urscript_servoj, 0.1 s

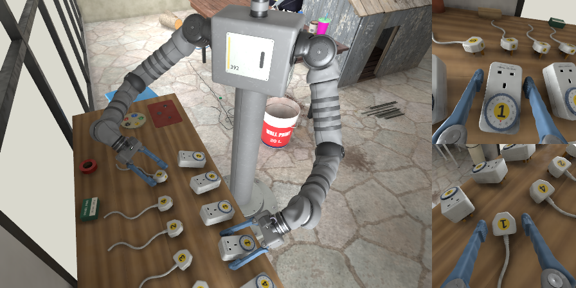R joints 33 46 -37 88 -107 93 -103, 508 -196 839, -6 75 -65, 100 8 0, 74. L joints 23 24 -14 85 -129 68 -67, 662 168 833, 54 -67 -51, -78 -62 0, 86. Camera 990 273 1611, -65 -30 -69, -41 91 0
servoj([0.5707, 0.8013, -0.6413, 1.5362, -1.8630, 1.6283, -1.8013]) # right
rq_move(102) # right
servoj([0.4038, 0.4166, -0.2427, 1.4768, -2.2598, 1.1916, -1.1768]) # left
rq_move(78) # left

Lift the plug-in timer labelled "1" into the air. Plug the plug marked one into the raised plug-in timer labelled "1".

rq_move(184) # right
servoj([0.4045, 0.4159, -0.2434, 1.4768, -2.2613, 1.1915, -1.1754]) # left
rq_move(160) # left
